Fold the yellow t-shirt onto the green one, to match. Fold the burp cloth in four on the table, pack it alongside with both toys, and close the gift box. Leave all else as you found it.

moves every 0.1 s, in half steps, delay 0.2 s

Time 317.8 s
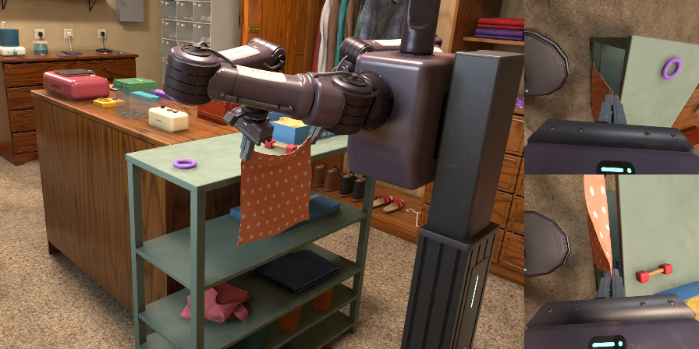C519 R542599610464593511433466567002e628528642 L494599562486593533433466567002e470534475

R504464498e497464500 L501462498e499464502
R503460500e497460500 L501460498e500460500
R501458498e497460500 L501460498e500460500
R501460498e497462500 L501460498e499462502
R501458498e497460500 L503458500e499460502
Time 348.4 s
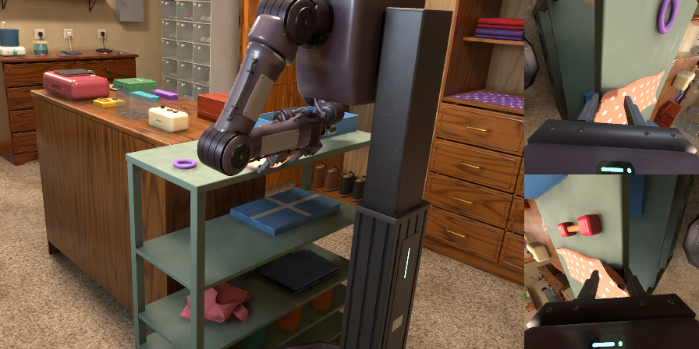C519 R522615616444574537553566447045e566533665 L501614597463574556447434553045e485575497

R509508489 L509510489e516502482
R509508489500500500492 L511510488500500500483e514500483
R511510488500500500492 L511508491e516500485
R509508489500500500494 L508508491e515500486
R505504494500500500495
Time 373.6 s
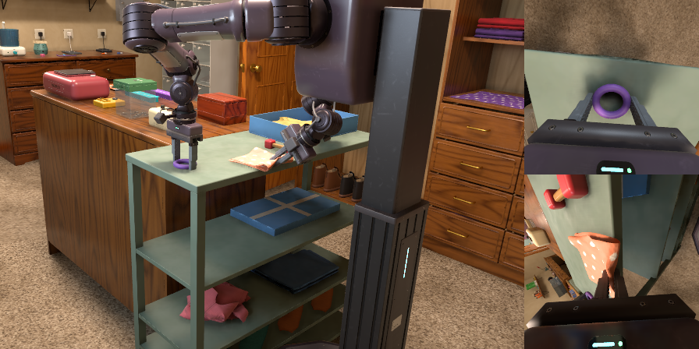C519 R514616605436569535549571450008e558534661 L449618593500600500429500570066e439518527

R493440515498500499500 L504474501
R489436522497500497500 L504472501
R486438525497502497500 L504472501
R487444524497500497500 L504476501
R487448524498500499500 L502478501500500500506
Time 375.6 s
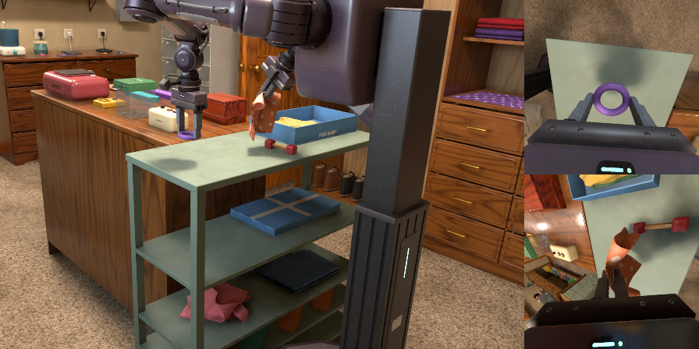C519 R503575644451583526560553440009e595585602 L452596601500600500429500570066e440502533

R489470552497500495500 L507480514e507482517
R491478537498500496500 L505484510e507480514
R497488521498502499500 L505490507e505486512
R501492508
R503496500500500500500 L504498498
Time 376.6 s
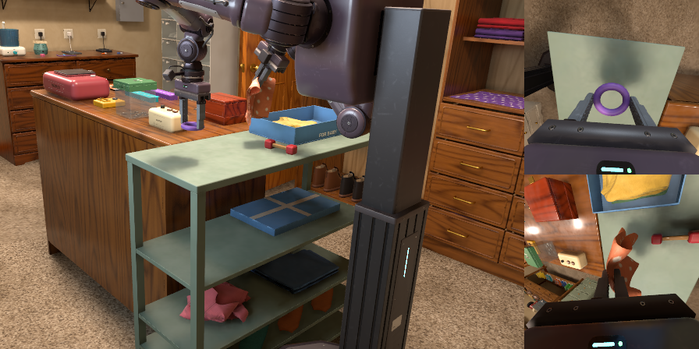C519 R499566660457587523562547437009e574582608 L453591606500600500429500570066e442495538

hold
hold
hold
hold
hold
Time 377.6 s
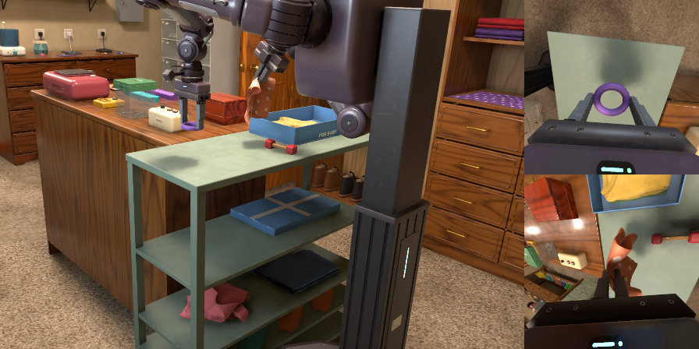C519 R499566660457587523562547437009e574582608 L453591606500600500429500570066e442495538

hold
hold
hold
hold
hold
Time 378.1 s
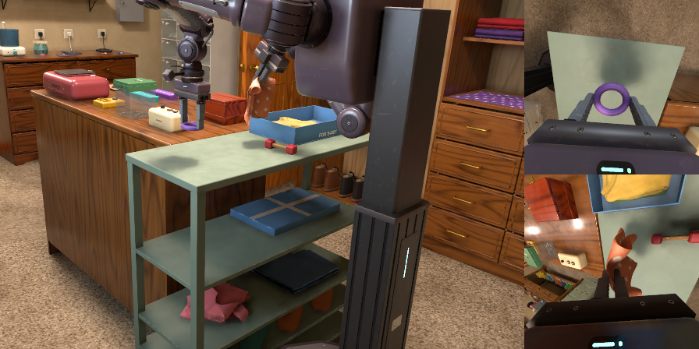C519 R499566660457587523562547437009e574582608 L453591606500600500429500570066e442495538

hold
hold
hold
hold
hold
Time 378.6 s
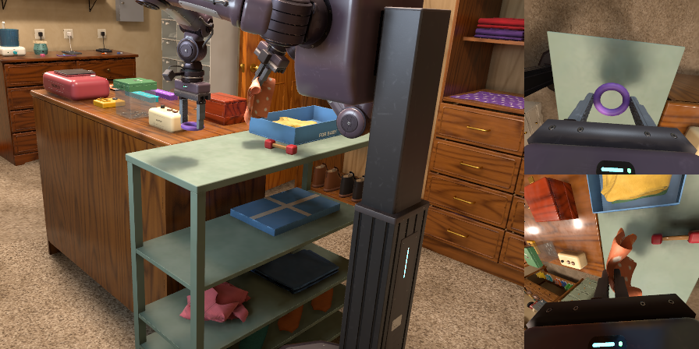C519 R499566660457587523562547437009e574582608 L453591606500600500429500570066e442495538

hold
hold
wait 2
L503508497
L503518497
L501530498
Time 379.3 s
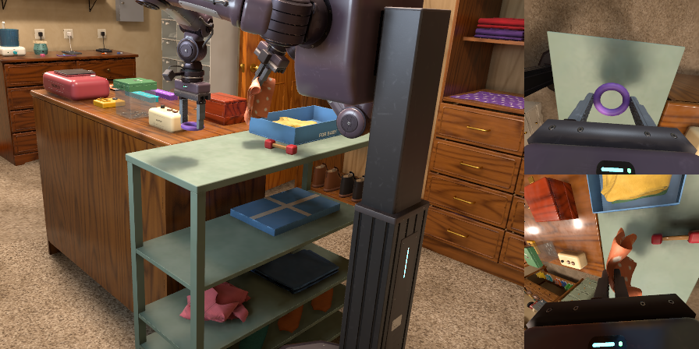C519 R499566660457587523562547437009e574582608 L453591606500600500429500570066e442495538

L503540500
L503550500
L503552500
L503550500
L501546498
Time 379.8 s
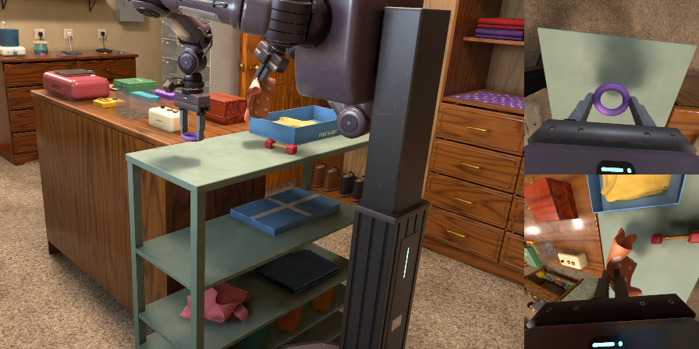C519 R499566660457587523562547437009e574582608 L453600606500600500429500570066e441500540

L503540497
L501530498e504510514
L503520500e502506510
L503512500
L503508500
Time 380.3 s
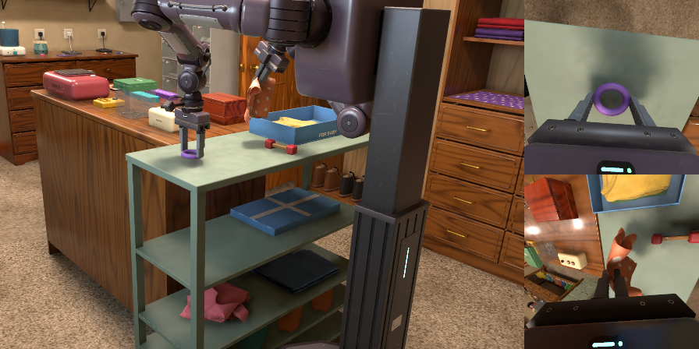C519 R499566660457587523562547437009e575581608 L453613606500600500429500570066e442506542

R503498500 L501504498500500500510
L503502497500500500504
hold
hold
hold
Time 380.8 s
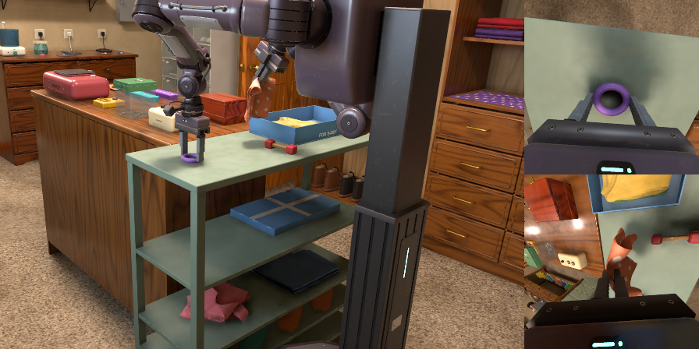C519 R499566660457587523562547437009e574582608 L453615606500600500429500571066e442508543

hold
L501498498500500500507
hold
L503500500502500501508
L503504500
L501508498
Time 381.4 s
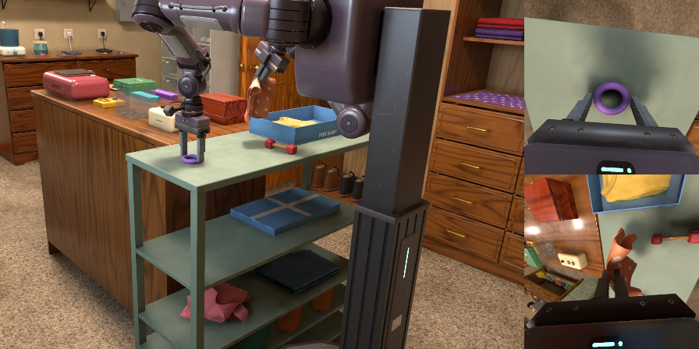C519 R499567660457587523562547437009e574582608 L453615606500600500429500571075e442508543

L500510500
L503508500
hold
hold
L501498498500500500494
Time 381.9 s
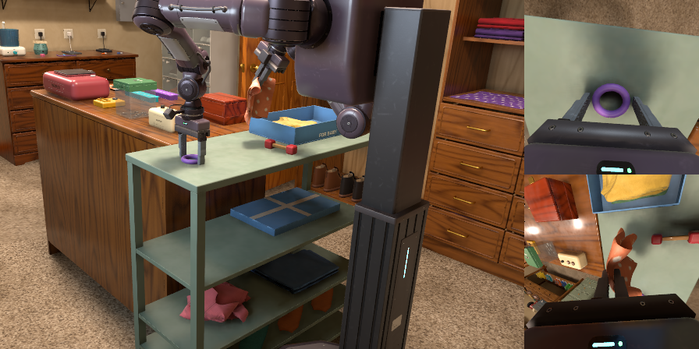C519 R499567660457587523562547437009e574582608 L453617606500600500429499570078e442509543

L501500498
hold
hold
hold
hold
hold
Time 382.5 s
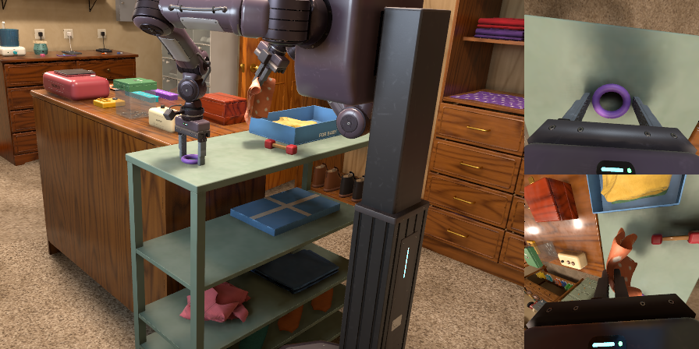C519 R499566660457587523562547437009e574582608 L453618606500600500429500570078e442509543

hold
L503498500500500500493
hold
L501498498500500500490
hold
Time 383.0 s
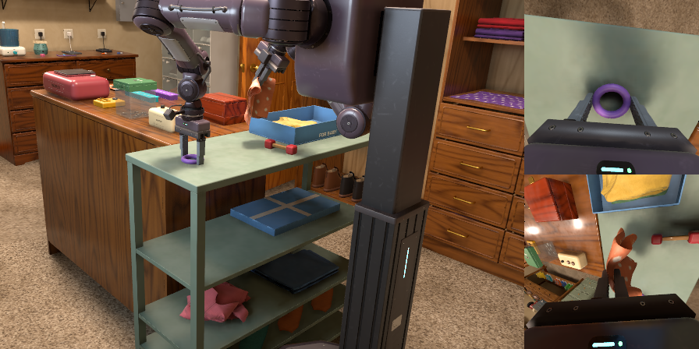C519 R499566660457587523562547437009e574582608 L453618606500600500429500571066e442509543

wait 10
L503496500
L503492500
L503488500
L501484498
L501476498
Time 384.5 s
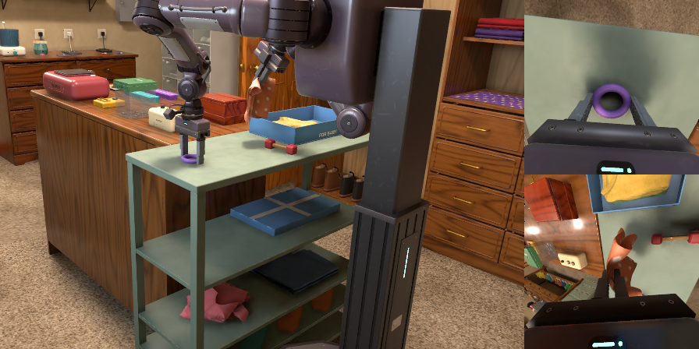C519 R499566660457587523562547437009e574582608 L453617606500600500429500571066e442509543

L501468498
L503460500
L503456500
L501452498
L501450498e503470497
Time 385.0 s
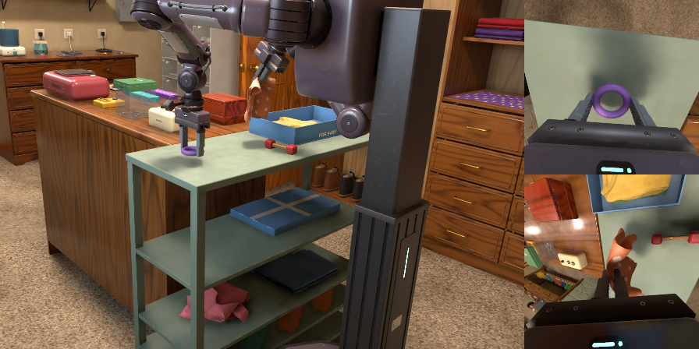C519 R499566660457587523562547437009e574582608 L453610606500600501429500571066e441505541

L504452498
L504458498
L501466498
L500476500
L503486500
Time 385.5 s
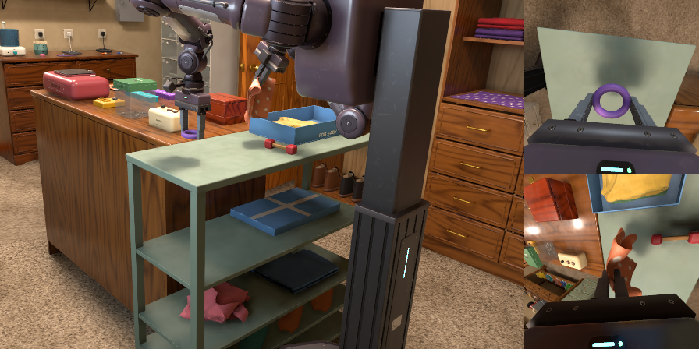C519 R499566660457587523562547437009e574582608 L453597606500600500429500571066e441498539

hold
hold
hold
B500498500
B500492500
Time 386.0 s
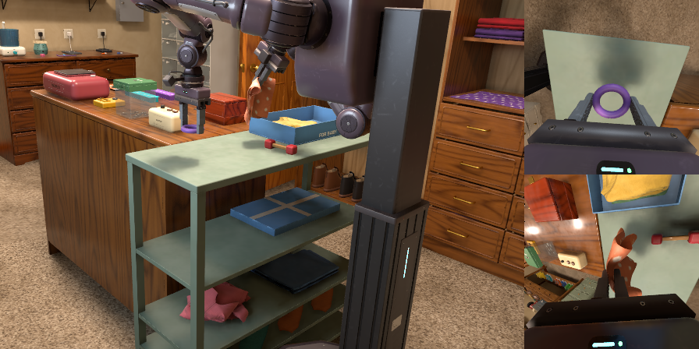C519 R499566660457587523562547437009e574582608 L453594606500600500429500571066e442497538

B500482500
L506498502499500502500 B500473500
B500464500
B500457500
B500450501
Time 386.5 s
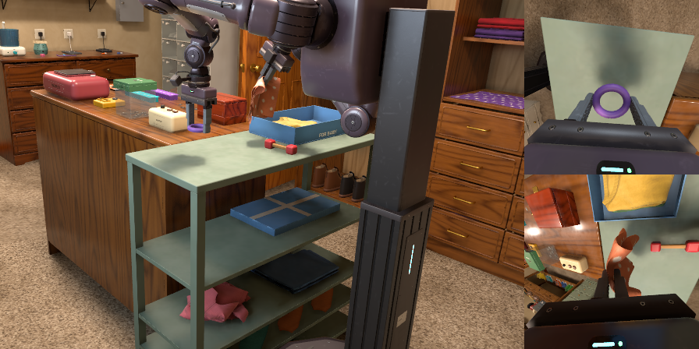C519 R505566666457587523562547437009e579582613 L459594612500600500429500570066e447497543

B500445501
B500441501
B500439500
B500437500
B500436500
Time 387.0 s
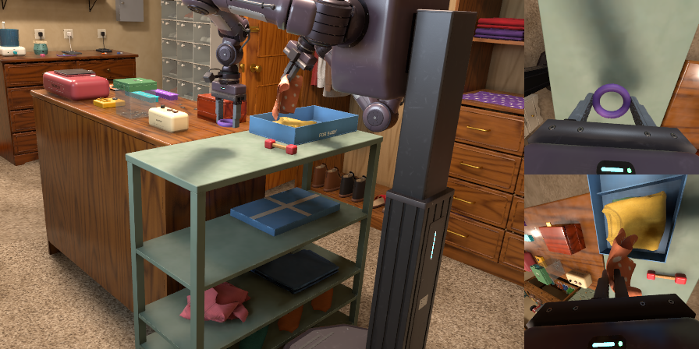C519 R526566687457587523562547438009e599582633 L480594633500600500429500570066e467497563

B500437501
B500439501
B500443500
B500448500
B500454500
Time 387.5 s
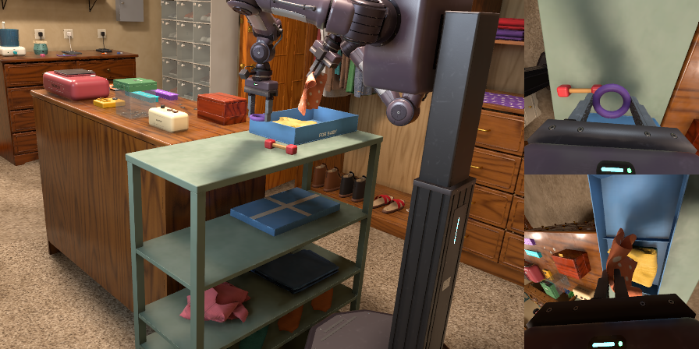C519 R551567712457587523562547438009e624582658 L505594658499600500429500570066e491497588

B500461500
B500469500
B500478501
B500487501
hold
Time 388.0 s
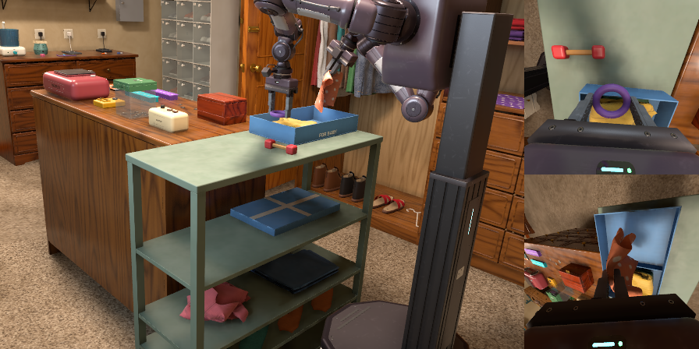C519 R567567728457587523562547438009e641582675 L521594674499600500429500570066e508497605

hold
hold
hold
hold
hold
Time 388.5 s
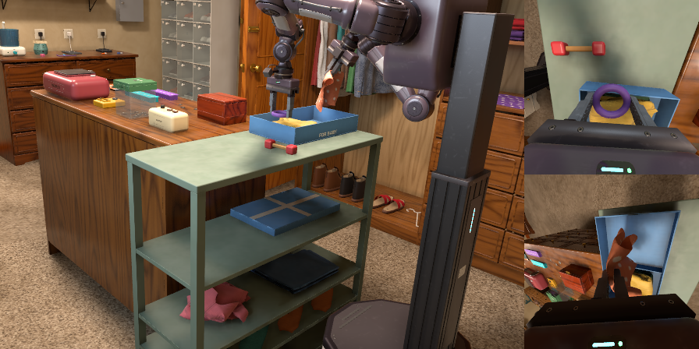C519 R567566728457587523563547438009e643582677 L521594674500600500429500570066e511497607

hold
hold
hold
hold
hold
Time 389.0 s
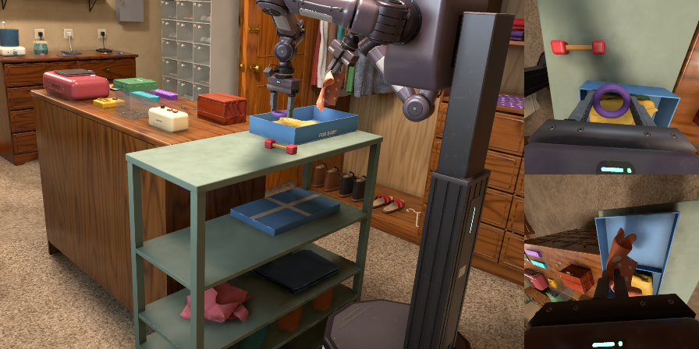C519 R567566729457587523562547438009e643582677 L522594674500600500429500570066e511497607

hold
hold
hold
hold
hold
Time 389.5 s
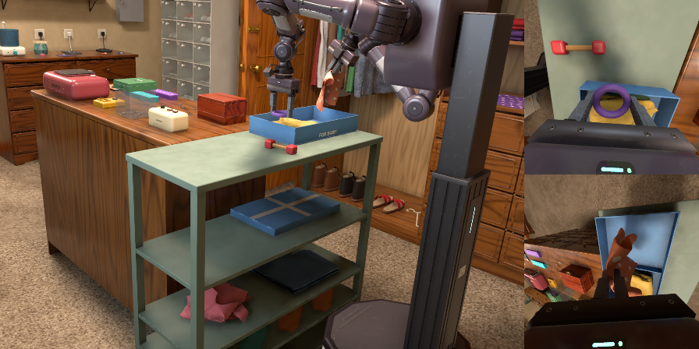C519 R567566729457587523562547438009e643582677 L522594674500600500429500570066e511497607

hold
hold
hold
hold
hold
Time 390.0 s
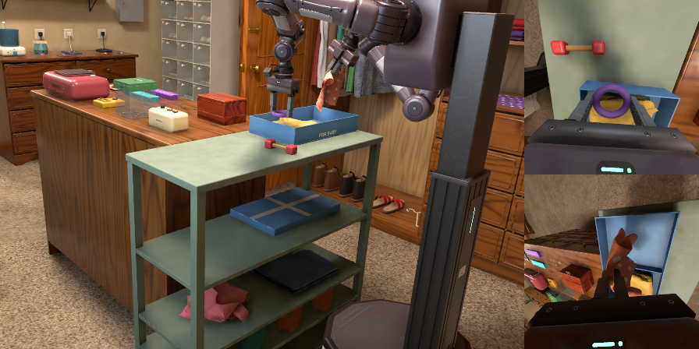C519 R567566729457587523562547438009e643582677 L522594674500600500429500570066e511497607

hold
hold
hold
R493498508502500501500
R484496515503500503500
R473494525505500504500
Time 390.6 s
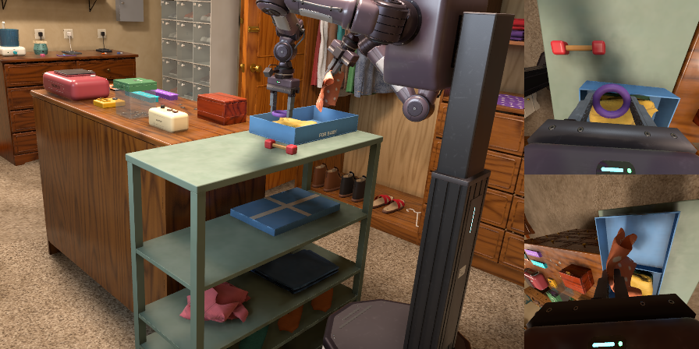C519 R567566729457587523562547438009e643582677 L522594674500600500429500570066e511497607

R468494531506500505500
R467494532506500508500
R467494532506500508500
R465494531508500507500
R465494534508502507500
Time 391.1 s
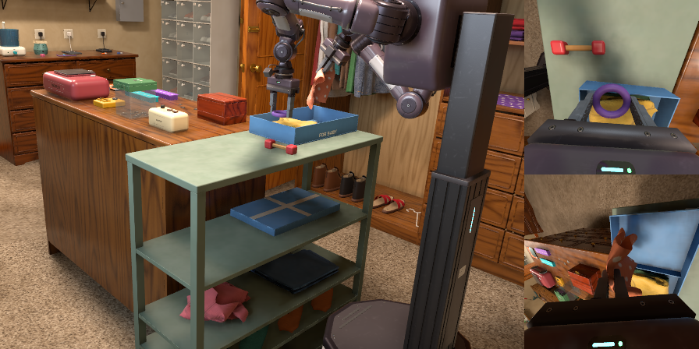C519 R559566737453584527560553440009e638580680 L522594674500600500429500570066e511497607

R465494534508502507500
R467496532505500507500
R467500532505500507500
R467502532508500507500
R468502533508500507500
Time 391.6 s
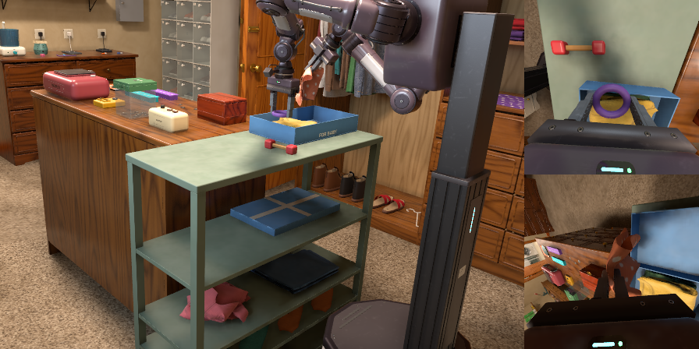C519 R548565746449580531557559443009e633577685 L522594674500600500429500570066e511497607

R470502535506500508500
R471508530506500508500
R476514524508500507500
R487524515
R499534504
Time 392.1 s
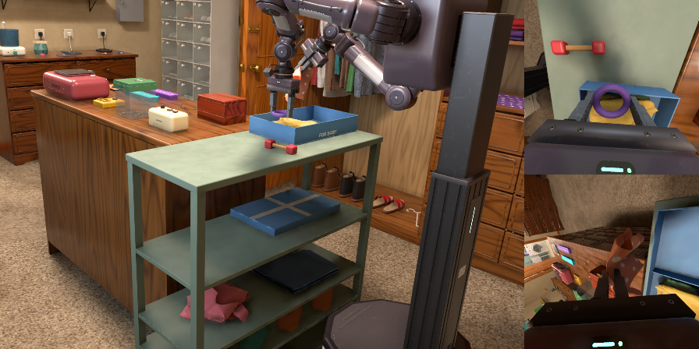C519 R539567755444574536553566447009e629575687 L522594674500600500429500570066e511497607

R509536492
R519532485498500499500
R527528475497500497500
R532524469497500497500
R533520468497500497500
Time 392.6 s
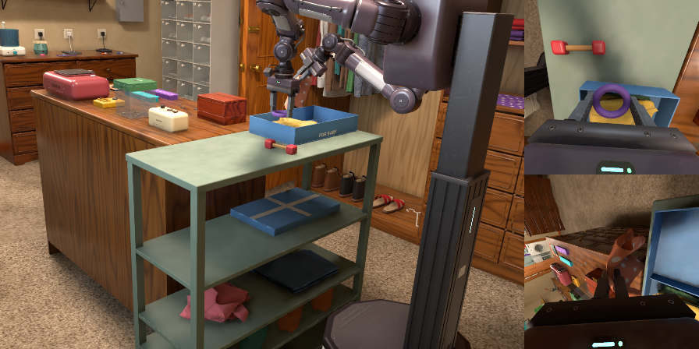C519 R540576755444574537553566447009e633577685 L522594674500600500429500570066e511497607

R533520468497500497500
R533522468497500497500
R533522468495500496500
R533522468495500496500
R533524471494500495500
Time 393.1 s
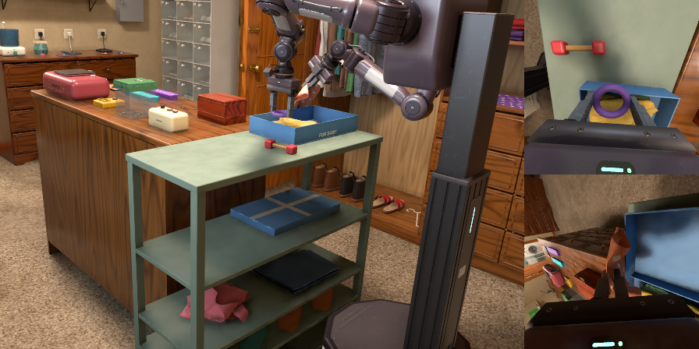C519 R549582746446577534555563445009e642582679 L522594674500600500429500570066e511497607

R532528472492500493500
R531530471492500491500
R531532471491500489500
R529530472491500492500
R523522477492500493500
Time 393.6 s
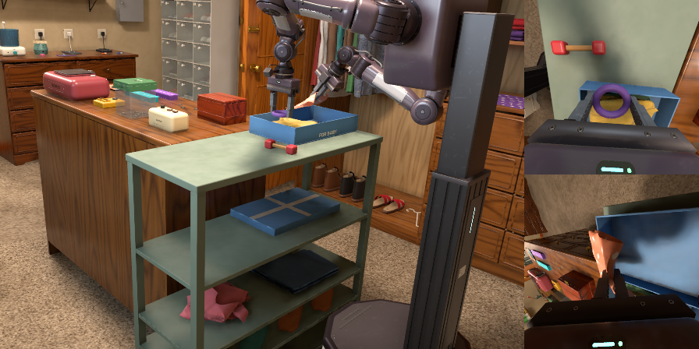C519 R557590738451582529559556441009e649584673 L522594674500600500429500570066e511497607

R516514485
R508506494
R504502498498500499500
hold
hold
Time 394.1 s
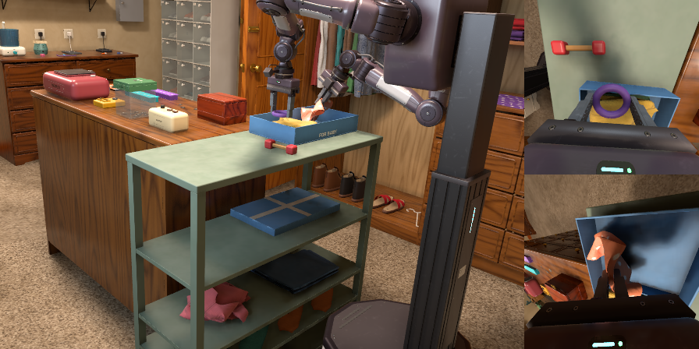C519 R561595734455586525561550439009e652584670 L522594674500600500429500570066e511497607

hold
hold
R504498498502500501500
hold
hold
hold
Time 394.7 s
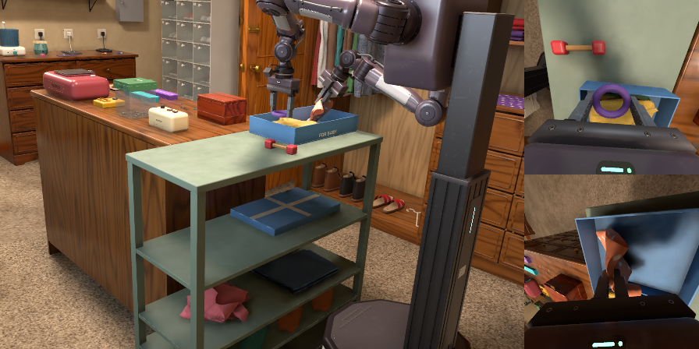C519 R561595734455586525561550439009e652584670 L522594674500600500429500570066e511497607

hold
R507504495498500499500
R512512489495500496500
R516520485494500495500
R520524483492500493500
R520526483491500492500
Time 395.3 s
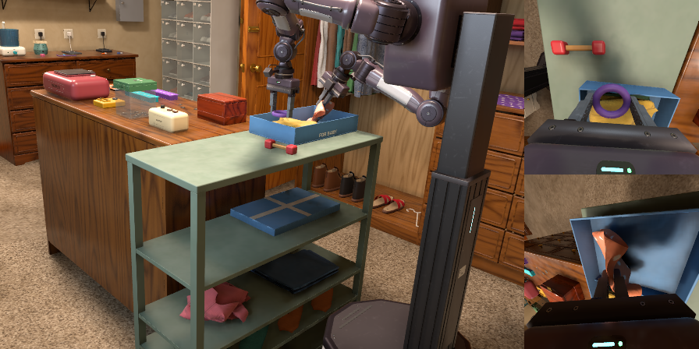C519 R562597732457587523562548438009e653584669 L522594674500600500429500570066e511497607

R516526485492500491500
R515526486492500491500
R513526488491500492500
R512526489491500492500
R513526488492500491500
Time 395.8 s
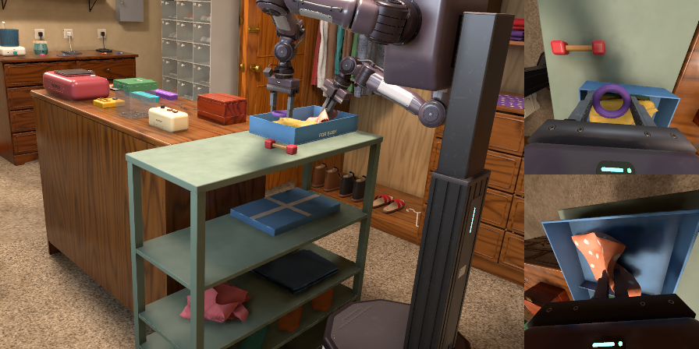C519 R567605728464592516566537434008e654584666 L522594674500600500429500570066e511497607

R512528489492500491500
R511530491491500492500
R508524494492500493500
R507514495494500495504
R505508497494500495500
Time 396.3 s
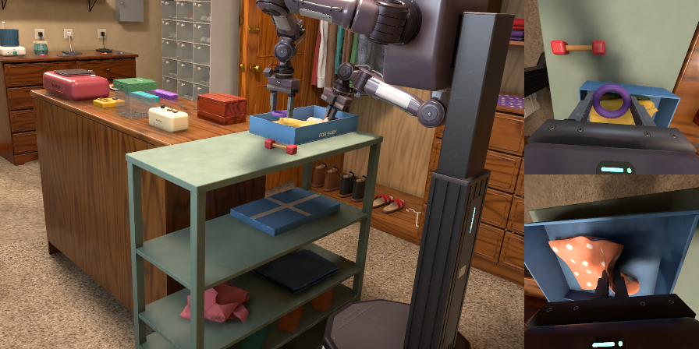C519 R569613725472596508568526432008e652584665 L522594674500600500429500570066e511497607

R504502495491500492516
R507500492489500488500e479498521
R511498491486500485513e478496526
R514498491485500484500
R512496489485500484511
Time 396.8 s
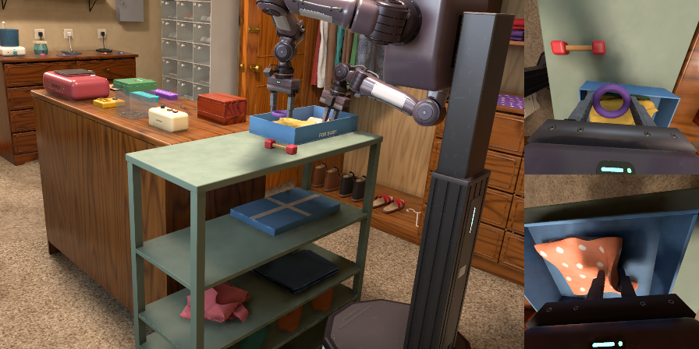C519 R570614724480598500570514430031e649584667 L522594674500600500429500570066e511497607

R512498489486500485500
R511496491488500487507
R509494492488500489500
R508492494492500493500
R505488497
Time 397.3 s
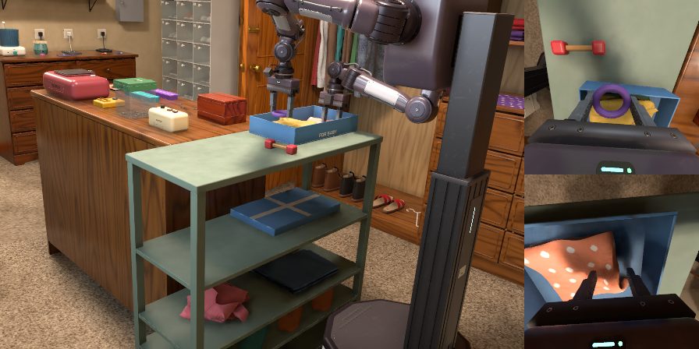C519 R573614722494599487571495429054e644583671 L522594674500600500429500570066e511497607

R503482500
R502472501508500507500
R500460503515500516500
R500450506521500521500
R501444508523500523500
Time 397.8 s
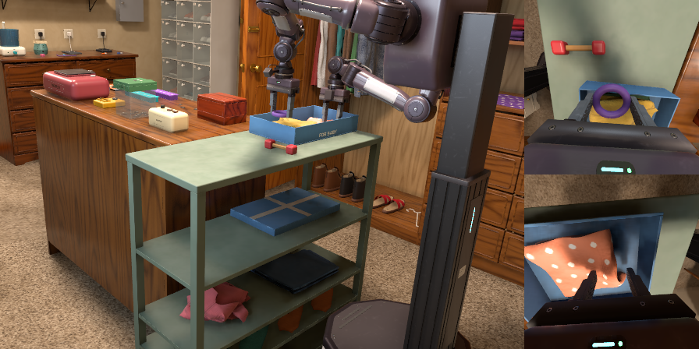C519 R573609721492599488571497429054e643582672 L522594674500600500429500570066e511497607

R502442513520500523500
R503446518520500523500
R506454521521500521500
R507464519518500519500
R505480512512500511500
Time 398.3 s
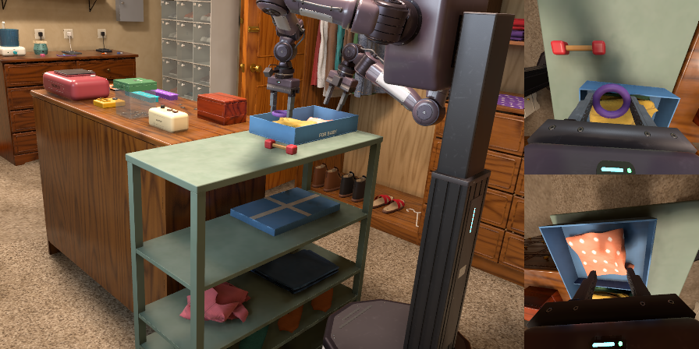C519 R573594725471595509568527432054e649584668 L522594674500600500429500570066e511497607

R503494503505500504500
R501500498
hold
hold
hold
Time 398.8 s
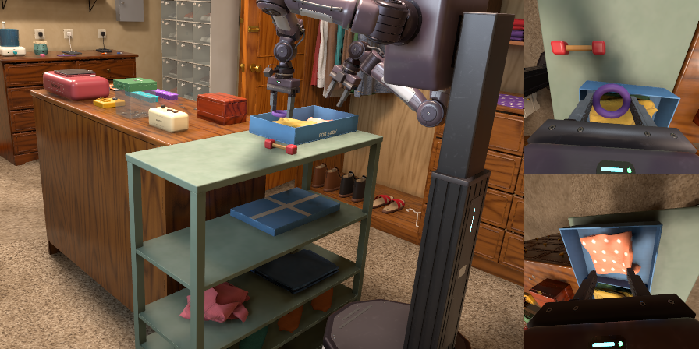C519 R574590727465592515566536434054e652584666 L522594674500600500429500570066e511497607

L509498514
L515498532
L520498550
L525498559
L527498563
L527498563
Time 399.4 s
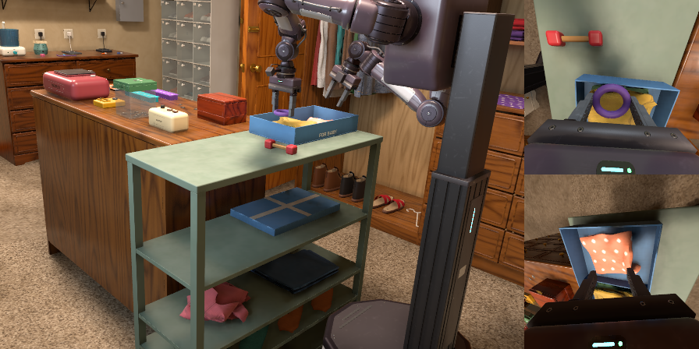C519 R574590727465592515566536434054e652584667 L524594681500600500429500570066e513498613

L527498563
L527498563
L527498563e543506564
L526498562e545504561
L526498562501502498500e549508559
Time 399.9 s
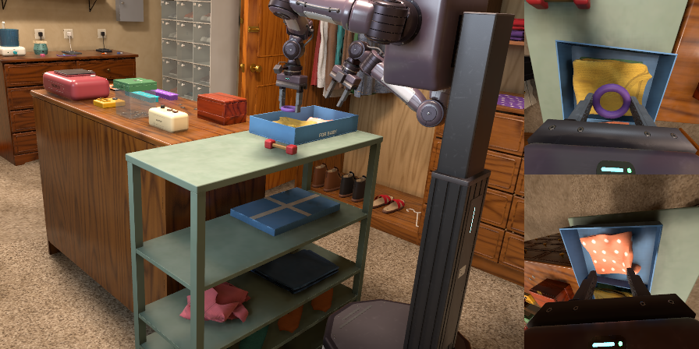C519 R574590727465592515566536434054e652584667 L531594699500600500429500570066e521500630

L525500559
L519498545
L512498529502500501500
L506498511
hold
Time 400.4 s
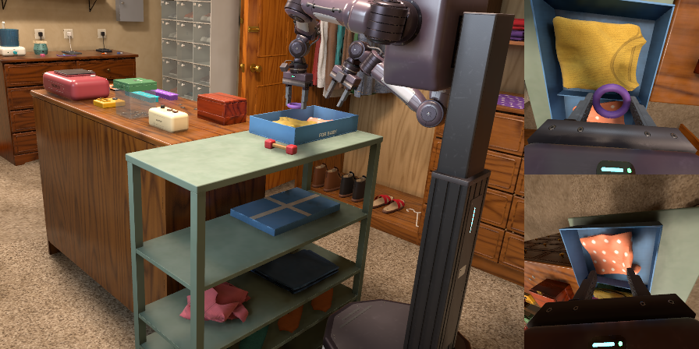C519 R574590728465592515566536434054e652585667 L538594715500600500429501571066e533501645

hold
hold
hold
hold
hold
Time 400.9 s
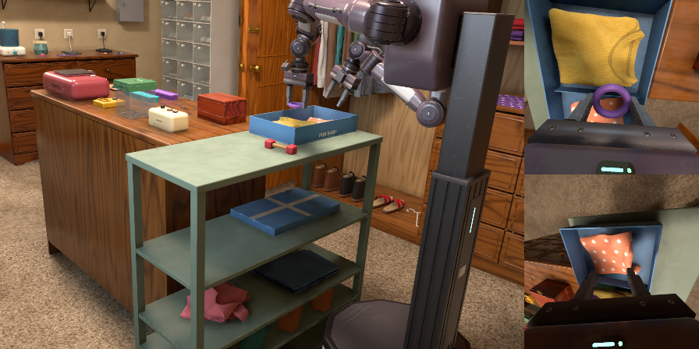C519 R574590727465592515566536434054e652585667 L538594717500600500429500571066e535502646

L500500494
hold
hold
L501498498
hold
hold
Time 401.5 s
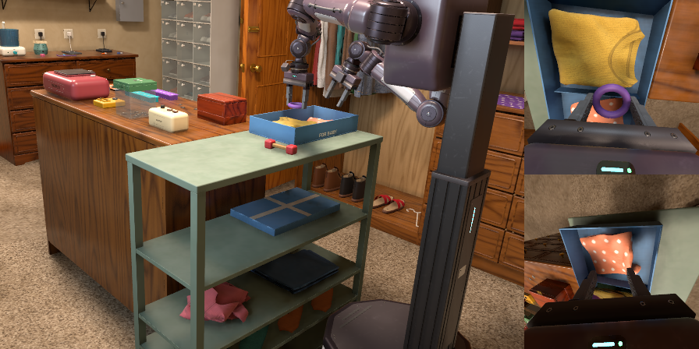C519 R574590727465592515566536434054e652585667 L538595717500600500429500571066e535502646

Le509488505
Le512482508
Re502498510
Re509502523 Le507494504
Re512502532
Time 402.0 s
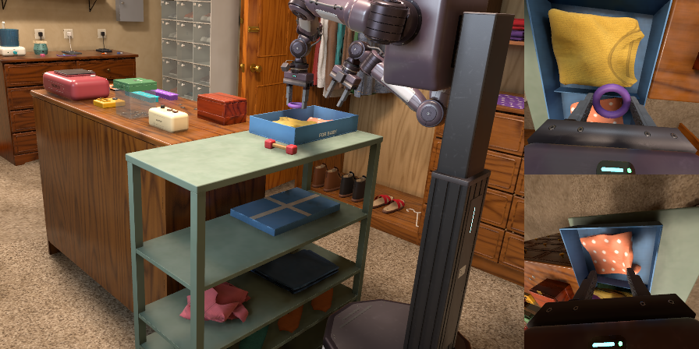C519 R574590727465592515566536434054e652584667 L538594717500600500429500571066e536499646

Re514500536
Re511498539
Re510498540
Re507496541
Re504494541
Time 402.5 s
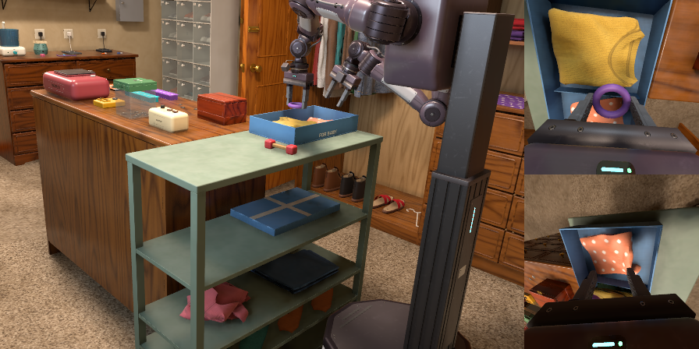C519 R574590727465592515566536434054e657585674 L538595717500600500429500571066e536498647

R501498498e504492538
R511500502502500501500e505498515 L507498504501500498500
R523500504e511504488 L514498512503500497500
R536502507503500503500e516506472 L524498521503500497500
R543502511505500504500 L529498528505500497500
